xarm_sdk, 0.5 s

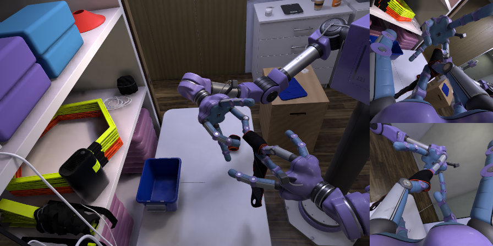R 728 -79 554, 0 98 -22, 99 3 12, 25, tips 0 -23 179, 146 0 158, 0 22 179, -145 0 159. L 705 -9 531, 0 -99 -14, 0 -14 99, 0, tips 0 10 181, 116 0 177, 4 -9 183, -115 0 177. Camera 1078 303 1140, -30 -66 -69, -83 54 -15
right.set_servo_cartesian([728.1, -78.8, 553.6, 152.0, -75.7, 119.0])
right.set_gripper_position(111)
right.move_thumb(0.0, -23.1, 178.9)
right.move_index(145.8, 0.1, 157.6)
right.move_middle(0.2, 21.9, 179.2)
right.move_ring(-144.9, -0.2, 158.6)
left.set_servo_cartesian([704.7, -9.2, 530.7, 98.1, 0.1, 0.1])
left.set_gripper_position(0)
left.move_thumb(0.0, 9.9, 181.0)
left.move_index(115.5, -0.2, 177.0)
left.move_middle(3.9, -9.1, 183.4)
left.move_ring(-115.5, -0.4, 176.6)

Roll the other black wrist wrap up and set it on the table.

right.set_servo_cartesian([715.3, -76.4, 570.6, 99.3, -27.5, 175.6])
right.set_gripper_position(103)
right.move_thumb(0.0, -21.4, 179.0)
right.move_index(145.8, 0.1, 157.5)
right.move_middle(0.0, 22.5, 179.0)
right.move_ring(-146.4, -0.2, 157.1)
left.set_servo_cartesian([704.5, -9.3, 530.8, 98.1, 0.1, 0.1])
left.move_thumb(0.0, -2.9, 174.0)
left.move_index(115.7, -0.2, 176.7)
left.move_middle(-0.5, 10.8, 173.2)
left.move_ring(-115.6, -0.4, 176.6)
